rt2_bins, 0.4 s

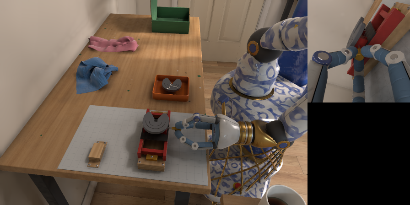R 449 94 59, 82 -57 -2, -1 2 -100, 7, tips 0 -10 146, 11 6 145, -10 6 146. Base. Camera 703 414 504, -36 -66 -66, -88 48 0

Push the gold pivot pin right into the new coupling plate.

0 138 121 128 128 128 128 237 128 128 128 128 128 128 128 128 128 128 128 128
